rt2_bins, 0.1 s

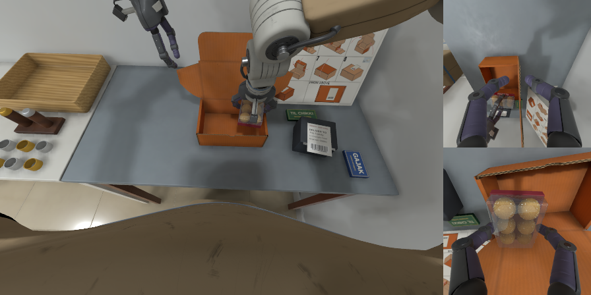R 437 -78 934, 33 -6 -94, 15 99 -1, 69, tips 0 -45 146, 0 41 147. L 513 157 1044, 0 -21 -98, 100 1 0, 27, tips 0 22 146, 0 -22 147. Base. Head 3 63. Camera 86 4 1338, 45 2 -89, 4 -100 0

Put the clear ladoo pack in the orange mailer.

0 128 141 128 128 127 137 146 128 128 128 128 128 128 128 128 128 128 128 128 200 128 128 128 128 128 128 128 128 128 128 128
